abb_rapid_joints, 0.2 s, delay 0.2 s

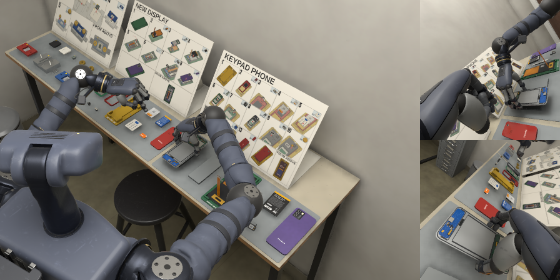R joints 75 8 -74 58 89 -61 -33, 626 70 39, 1 1 -100, 25 97 1, 70, tips 15 3 124, 23 88 125, 7 89 125, -10 42 56, -22 42 51. L joints 45 40 -16 83 105 -74 -52, 603 215 166, 21 -54 -82, -30 76 -58, 0, tips 21 -44 81, 18 -48 125, 6 -44 74, -10 -40 66, -22 -39 60. Torso joints 652. Base. Camera -264 -514 1177, 60 34 -72, 49 -87 0
T_ROB_R: MoveAbsJ [75.0,8.0,-74.0,58.1,89.1,-60.8,-32.8], vmax, fine, tool0;
T_ROB_R: g_MoveTo 70.3;
T_ROB_R: Set_thumb [14.7,2.9,124.2];
T_ROB_R: Set_index [23.5,87.9,125.2];
T_ROB_R: Set_middle [6.6,88.6,125.1];
T_ROB_R: Set_ring [-10.5,41.9,55.9];
T_ROB_R: Set_little [-22.1,42.1,50.7];
T_ROB_L: MoveAbsJ [44.7,39.5,-16.0,82.5,104.6,-74.2,-52.5], vmax, fine, tool0;
T_ROB_L: g_MoveTo 0.0;
T_ROB_L: Set_thumb [21.5,-43.9,80.6];
T_ROB_L: Set_index [17.6,-47.9,124.6];
T_ROB_L: Set_middle [5.9,-43.5,74.2];
T_ROB_L: Set_ring [-9.9,-40.0,65.9];
T_ROB_L: Set_little [-22.5,-38.9,59.8];
Set_torso [652.4];
Set_base [0.0,0.0,0.0];

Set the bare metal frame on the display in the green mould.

T_ROB_R: MoveAbsJ [78.4,18.5,-71.9,70.5,91.9,-66.0,-29.1], vmax, fine, tool0;
T_ROB_R: g_MoveTo 55.5;
T_ROB_R: Set_thumb [15.6,18.3,124.1];
T_ROB_R: Set_index [22.8,79.6,125.2];
T_ROB_R: Set_middle [6.5,82.8,124.7];
T_ROB_R: Set_ring [-10.2,41.8,56.2];
T_ROB_R: Set_little [-21.6,41.6,51.0];
T_ROB_L: MoveAbsJ [44.6,39.5,-16.0,82.6,104.6,-74.2,-52.5], vmax, fine, tool0;
T_ROB_L: Set_thumb [21.4,-44.1,80.6];
T_ROB_L: Set_index [17.5,-48.2,124.9];
T_ROB_L: Set_middle [5.9,-43.5,74.1];
T_ROB_L: Set_ring [-9.9,-40.0,65.8];
